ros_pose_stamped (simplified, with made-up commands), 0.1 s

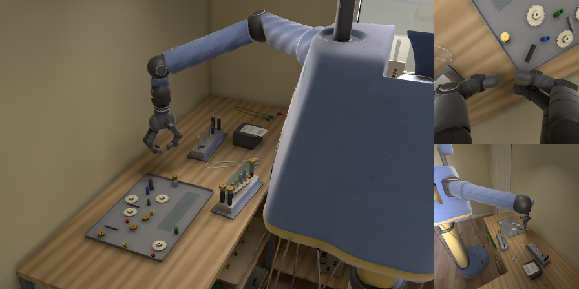R 758 -410 139, 1 1 -100, 63 78 1, 25, tips 0 -25 159, 15 23 160, -15 23 160. Base. Camera -69 1045 1127, 32 -80 -50, -93 -38 1
pose: {position: {x: 0.7581, y: -0.4100, z: 0.1389}, orientation: {x: 0.333, y: 0.943, z: 0.004, w: 0.002}}
gripper: {position: 0.0246}
thumb: {thumb_x: 0.0000, thumb_y: -0.0245, thumb_z: 0.1586}
index: {index_x: 0.0152, index_y: 0.0225, index_z: 0.1600}
middle: {middle_x: -0.0152, middle_y: 0.0227, middle_z: 0.1603}
base: {forward: 0.0000, left: 0.0000, turn_left: 0.000}

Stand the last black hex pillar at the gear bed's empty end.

pose: {position: {x: 0.7692, y: -0.3474, z: 0.1242}, orientation: {x: 0.445, y: 0.896, z: 0.004, w: 0.002}}
gripper: {position: 0.0242}
thumb: {thumb_x: 0.0000, thumb_y: -0.0251, thumb_z: 0.1586}
index: {index_x: 0.0152, index_y: 0.0226, index_z: 0.1600}
base: {forward: -0.0001, left: 0.0000, turn_left: 0.000}
